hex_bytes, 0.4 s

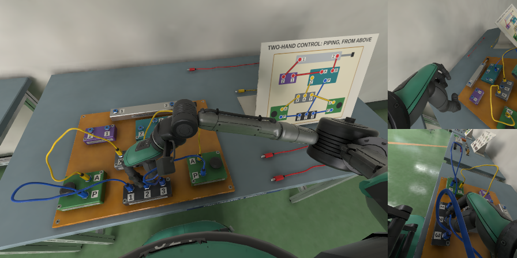R -123 433 145, -2 96 -29, -100 0 7, 3, tips 15 35 124, 24 52 126, 6 54 125, -10 41 61, -21 40 55. L -387 181 241, 25 95 18, -34 26 -91, 25, tips 17 -19 107, 16 -74 107, 6 -44 74, -10 -40 66, -21 -39 60. Base. Head -11 49. Camera 1315, 2 81 59, 100 -2 0

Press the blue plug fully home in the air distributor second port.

81D7FA7C0800800800B387F371981E81E91D81980A8E58207FD7F58277FA800819800800800800800800BD9800800800800800800800800800800800800800800800800800800800800
